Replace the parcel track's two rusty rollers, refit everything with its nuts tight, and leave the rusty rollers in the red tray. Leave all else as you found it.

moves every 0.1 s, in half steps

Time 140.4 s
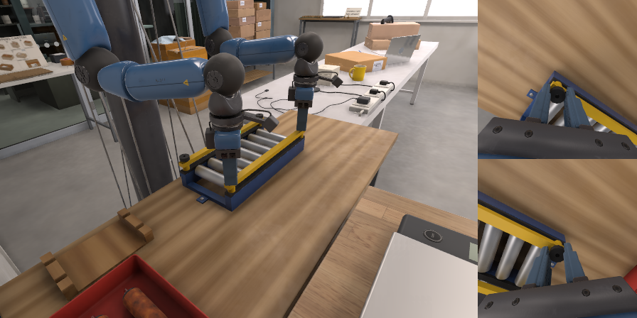C531 R490591372500600500492500400024e416535404 L542591439500600500468500405026e478535488

R500500500500524500500 L500500500500524500500
hold
hold
hold
hold
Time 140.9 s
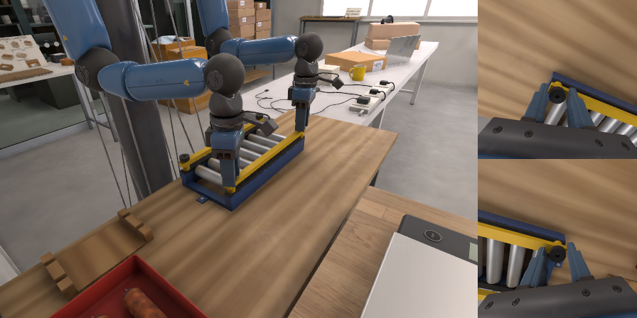C531 R490591372500600500482500402034e416535404 L542592439500600500458500409034e478535488

R500500500502450501500 L500500500500450500500
R500500500502400501500 L500500500500400500500
R500500500500386500500 L499498502500384500500
R500500500500384500500 L499498502500384500500
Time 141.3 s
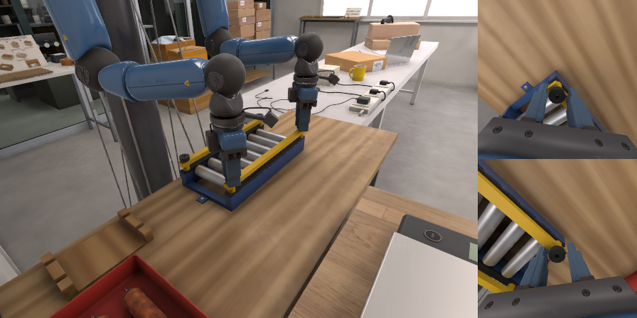C531 R490592372500600500540500408034e416535403 L542591439500600500517500401034e478535488

R499500502500382500500 L500500500500384500500
R499498502500382500500 L500500500500382500500
R500498500500382500500 L500500500500382500500
R500500500500384500500 L500500500500384500500
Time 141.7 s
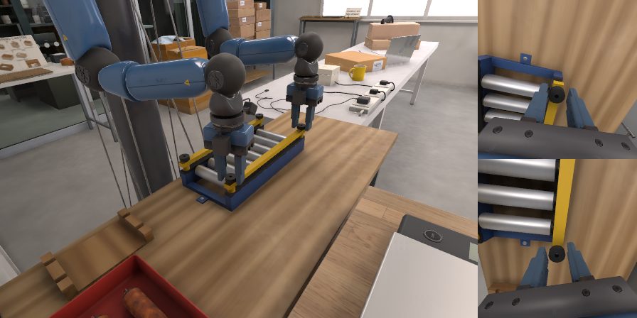C531 R490591372500600500597500474034e416535404 L542592439500600500587500451034e478535488

R500500500500384500500 L500498500500382500500
R498500499500382500500 L500498500500382500500
R500500500500382500500 L500500500500384500500
R500500500502384501500 L500500500500384500500
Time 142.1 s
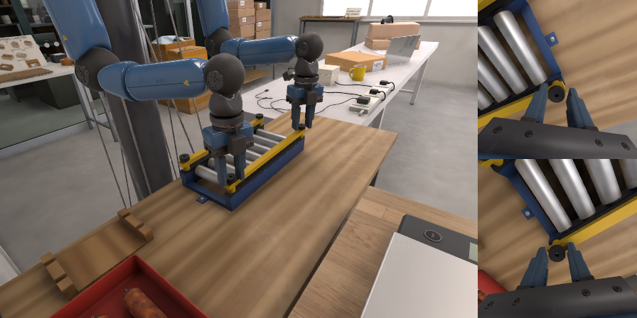C531 R490592372500600500580500560034e416535404 L542591439500600500592500538034e479535488

R500498500500384500500 L500498500500382500500
R500498500500382500500 L500498500500382500500
R500500500500382500500 L500500500500384500500
R500500500500384500500 L499500502500384500500
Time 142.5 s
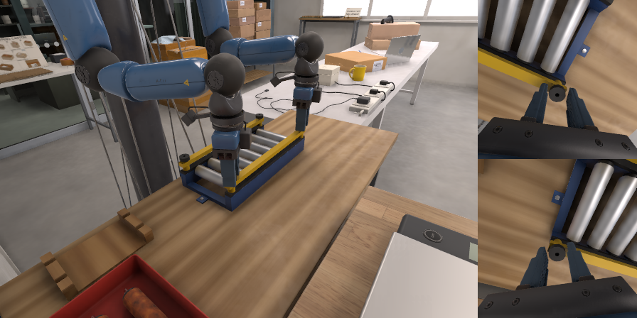C531 R490592372500600500503500600034e416535404 L542591439500600500528500596034e479535487

R500500500500384500500 L500498500500382500500
R500500500500390500481 L498498499500390500481
R500500500500432500500 L498500499498434499500
L500500500498478499500
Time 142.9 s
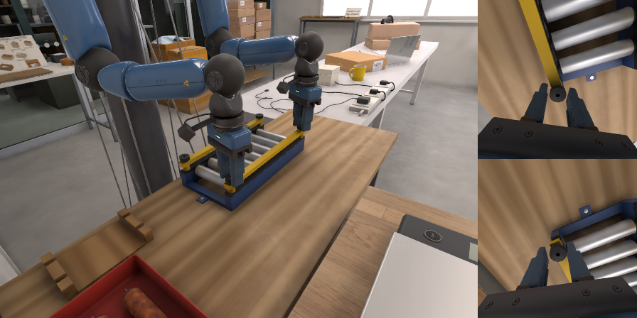C531 R490592372500600500436500577027e416535404 L542591439500600500457500590030e478535488

hold
hold
hold
hold
R501498498498544499500 L500500500500544500500
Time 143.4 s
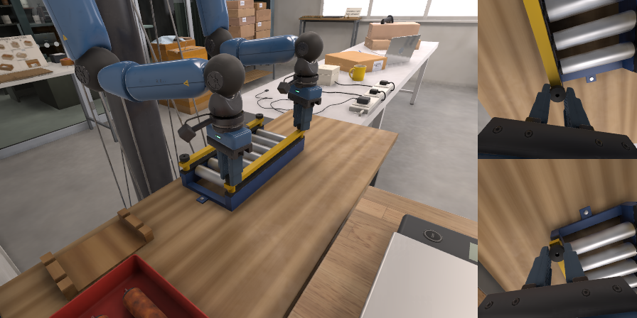C531 R489592372500600500435500576024e416535404 L542591439500600500455500589026e478535488

R501498498498588499500 L500500500500590500500
R501498498498602499500 L500500500500604500500
R500498500498604499500 L500500500500604500500
R500498500500604500500 L500500500500604500500
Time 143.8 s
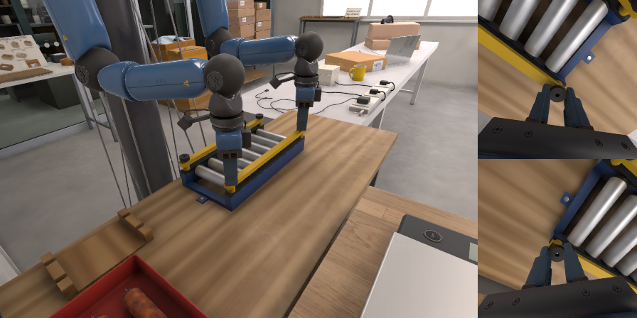C531 R489592372500600500502500600024e416535404 L542591439500600500527500596026e478535488

R500498500500604500500 L500500500500604500500
R500498500500604500500 L502500501500604500500
R500498500500604500500 L502500501500604500500
R500498500500604500500 L502500501500604500500
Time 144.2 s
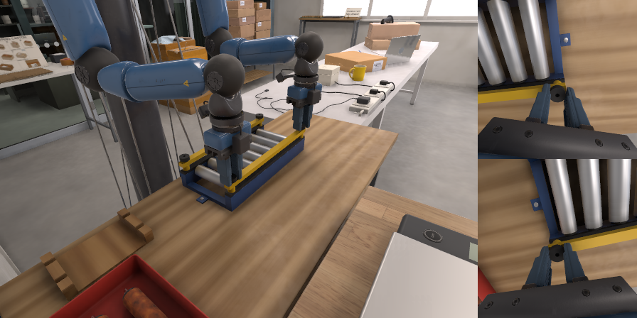C531 R489592372500600500573500569024e416535404 L542591439500600500587500549026e479535488

R500498500500606500500 L502500501500604500500
R502498501500606500500 L502500501500604500500
R502500501500464500500 L502500501500464500500
hold
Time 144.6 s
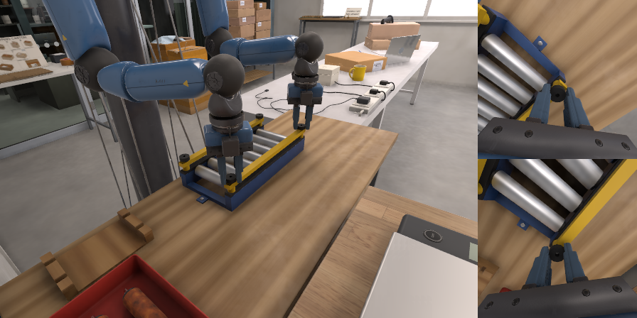C531 R489592372500600500596500529024e416535404 L542591439500600500600500505025e479535487

R502500501500448500500
hold
hold
R500500500500540500500
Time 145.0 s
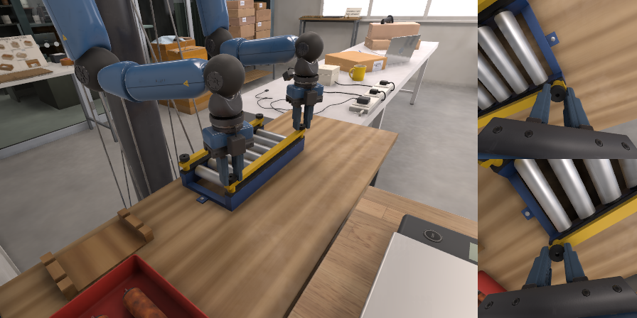C531 R489592372500600500587500549024e416535404 L542591439500600500596500527025e479535487

R500500500500580500500
R502500501500592500500
R502500501500594500500
R500500500500492500500
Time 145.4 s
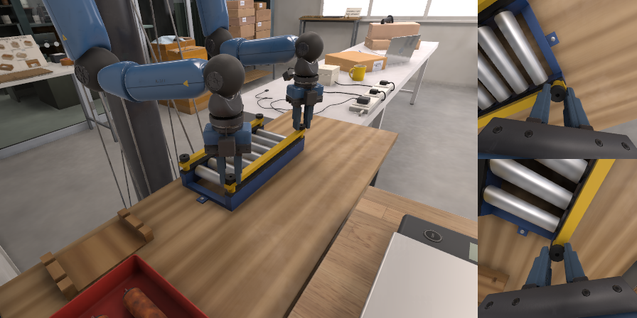C531 R489592372500600500599500489024e416535404 L542591439500600500596500527025e479535487

hold
hold
hold
hold
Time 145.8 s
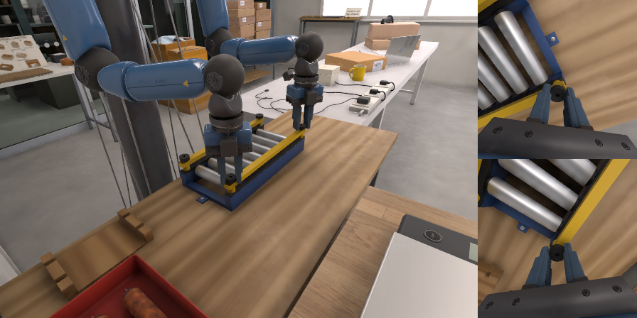C531 R489592372500600500600500508024e416535404 L542591439500600500596500527025e479535487

R502500501500520500500 L502500501500524500500
R502500501500544500500 L502500501500546500500
R502500501500556500500 L502500501500554500500
R502500501500560500500 L502500501500556500500
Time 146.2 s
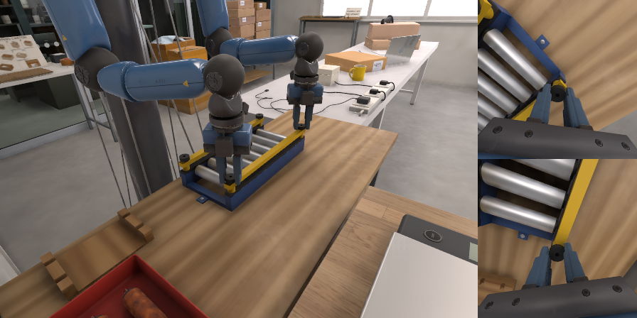C531 R489592372500600500598500479024e416535403 L542591439499600500600501495024e479535487

R502500501500560500500 L502500501500556500500
R502500501500560500500 L502500501500556500500
R502500501500560500500 L502500501500558500500
R502500501500556500500 L502500501500554500500
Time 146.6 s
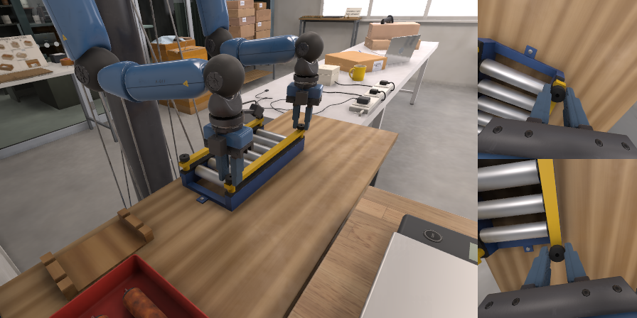C531 R489592372500600500580500440026e416535404 L542591439499600500590501456024e479535487

R503500499500534500500 L502500501500536500500
hold
hold
R503500499498520499500
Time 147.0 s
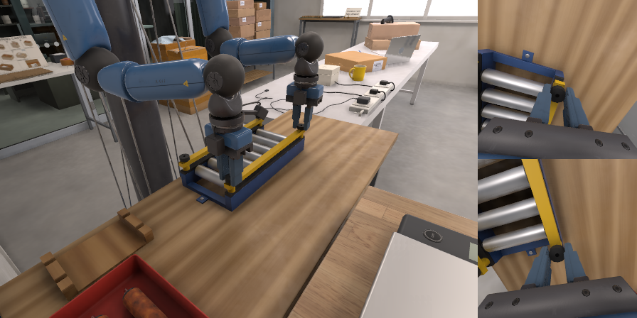C531 R489592372500600500572501431025e416535403 L542591439499600500585501448024e479535487

R503500499498538499500
R503500499500542500500
R503500499500538500500
R501500498500524500500
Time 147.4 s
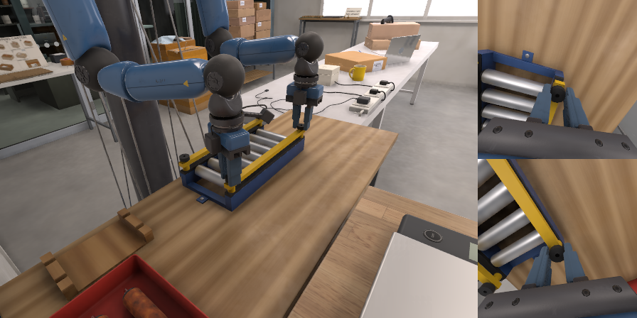C531 R489592372500600500551500414024e416535404 L542591439499600500585501448024e479535487

hold
hold
L500500500500500500500
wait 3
R501500498498504499516 L500500500500500500516
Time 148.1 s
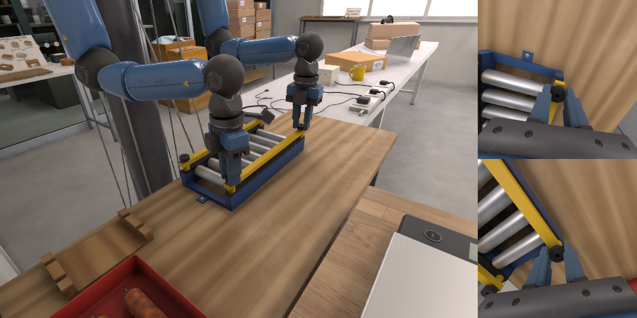C531 R489592372500600500549500413024e416535404 L542591439499600500585501448024e479535487

hold
R501500498500502500500
hold
R500498500 L500498500
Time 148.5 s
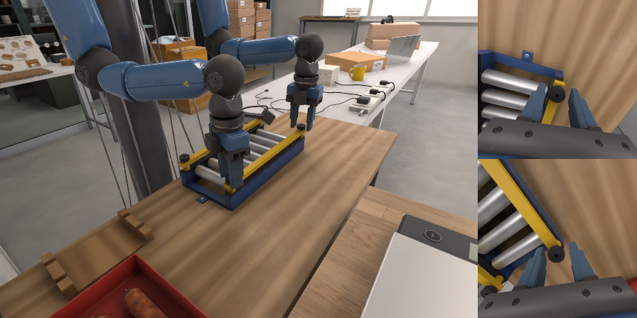C531 R490592372500600500549500413040e416535403 L542591439499600500585501448040e479535487

R499478502 L500478500500502500500
R499452502 L500454500
R500434500 L500436500501502498500
R500426500500500500540 L500428500501502498540
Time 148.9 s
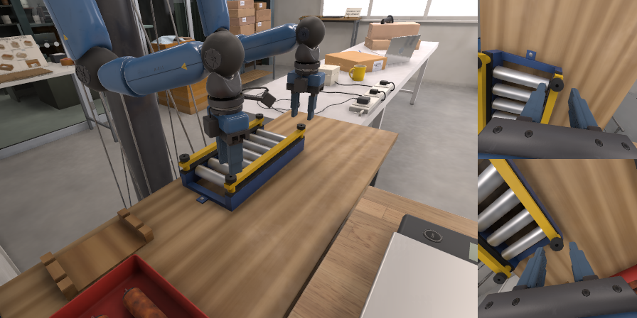C531 R490581372500600500548500412040e417535403 L542580439500600500584500446040e479535487

R500434500500500500540 L500434500500500500540
R500448500500500500540 L500448500499500502540
R500470500500500500540 L501470498500500500540
R500490500500500500540 L500490500500500500538
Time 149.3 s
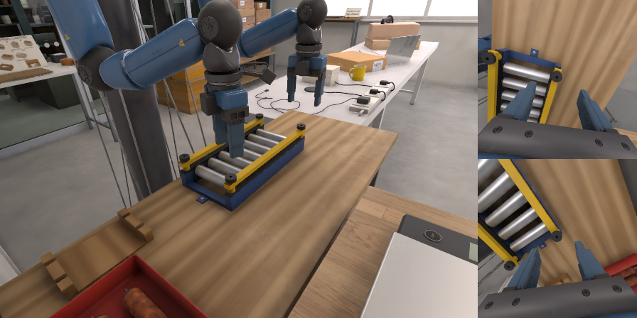C531 R490571372501600500548500412066e419534403 L542571439500600500584500446077e481534486

R500498500500500500535
hold
hold
hold
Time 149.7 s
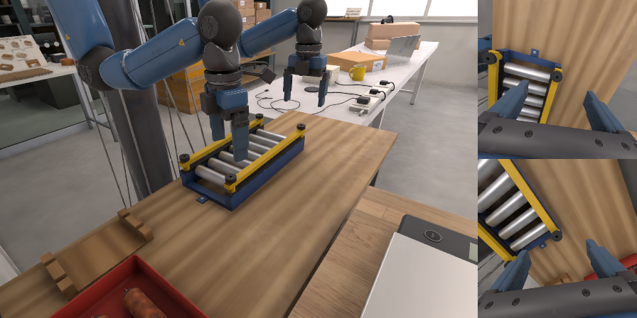C531 R489571372501600500548500412094e419534402 L542571439500600500584500446094e481534486

hold
hold
L500500500
hold
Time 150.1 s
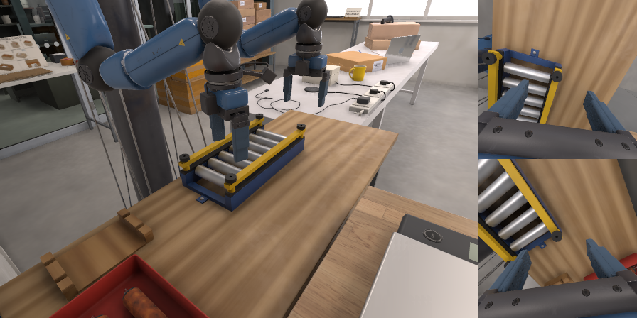C531 R490571372501600500548500412094e419534402 L542571439500600500584500446094e481534486

hold
hold
hold
hold
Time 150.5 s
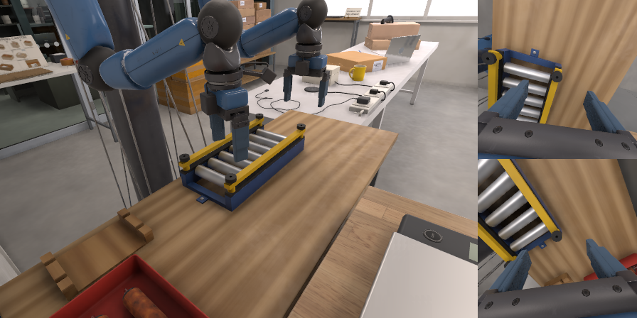C531 R490571372501600500548500412094e419534402 L542571439500600500584500446094e481534486

done
